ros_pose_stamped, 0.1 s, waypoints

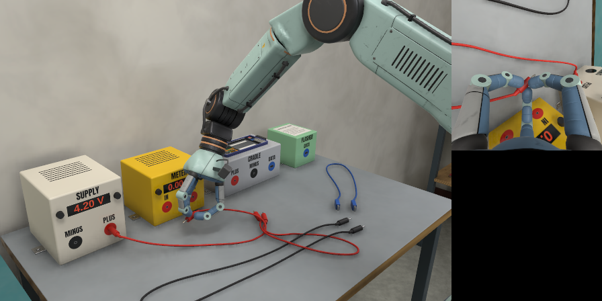R 544 157 50, -12 51 -85, 75 61 26, 10, tips 0 -14 132, 10 6 131, -11 7 132. Base. Camera -104 636 514, 69 -62 -36, -67 -74 0
pose: {position: {x: 0.5438, y: 0.1566, z: 0.0498}, orientation: {x: -0.384, y: -0.881, z: -0.221, w: 0.163}}
gripper: {position: 0.0101}
thumb: {thumb_x: 0.0000, thumb_y: -0.0139, thumb_z: 0.1317}
index: {index_x: 0.0100, index_y: 0.0058, index_z: 0.1311}
middle: {middle_x: -0.0114, middle_y: 0.0074, middle_z: 0.1322}
base: {forward: 0.0000, left: 0.0000, turn_left: 0.000}

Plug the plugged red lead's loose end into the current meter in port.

pose: {position: {x: 0.5424, y: 0.1563, z: 0.0547}, orientation: {x: -0.390, y: -0.879, z: -0.222, w: 0.163}}
gripper: {position: 0.0000}
thumb: {thumb_x: 0.0000, thumb_y: -0.0109, thumb_z: 0.1297}
index: {index_x: 0.0096, index_y: 0.0057, index_z: 0.1311}
middle: {middle_x: -0.0074, middle_y: 0.0026, middle_z: 0.1283}
base: {forward: -0.0001, left: 0.0000, turn_left: 0.000}
